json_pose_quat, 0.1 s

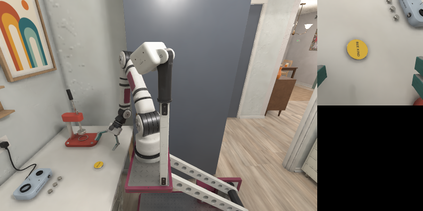R 574 -127 107, 50 49 -72, 87 -30 39, 120. Camera 222 652 726, 0 -92 -40, -100 0 0
{"arm": {"position": [0.574, -0.127, 0.107], "rotation": [0.033, -0.716, -0.589, -0.373], "gripper": 0.120}}

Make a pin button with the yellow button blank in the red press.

{"arm": {"position": [0.571, -0.116, 0.110], "rotation": [0.080, -0.753, -0.510, -0.408]}}
